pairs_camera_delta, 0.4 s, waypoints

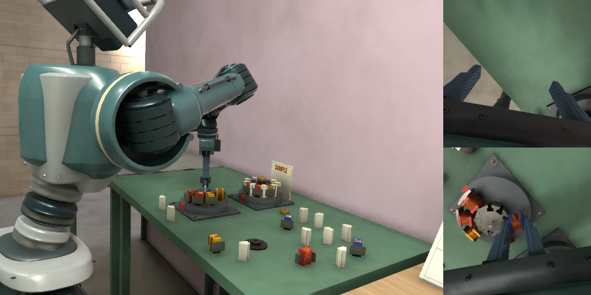R -52 85 1203, -4 98 17, -4 -17 98, 23. L -264 29 1349, -5 99 15, 97 8 -24, 110. Base. Camera 1206, 5 -99 -16

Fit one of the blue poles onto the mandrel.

R: position x=+1 y=+1 z=+0 rotation rx=-0.4 ry=-0.1 rz=+0.3 grip=-23 | L: position x=+0 y=+0 z=+0 | base forward=+0 left=+0 turn_left=+0.0
